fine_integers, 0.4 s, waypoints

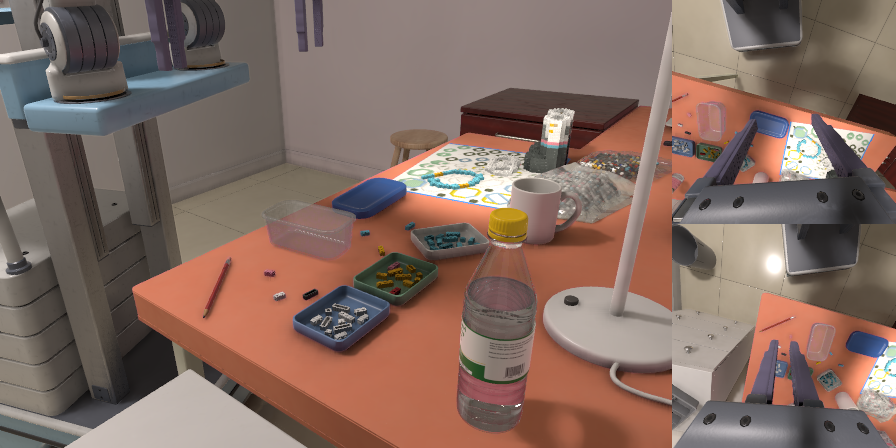R 560 -325 1085, -1 0 -100, 20 98 0, 16. L 597 110 1062, 0 0 -100, 0 100 0, 80. Camera 1021 -972 1173, -31 86 -41, 95 32 -4
56001,-32472,108466,-3229,-31194,9,1634,59667,11020,106178,0,31414,0,8000

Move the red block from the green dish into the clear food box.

66069,-32285,100832,-11690,-29130,16,1634,59661,11022,106192,0,31418,0,8000
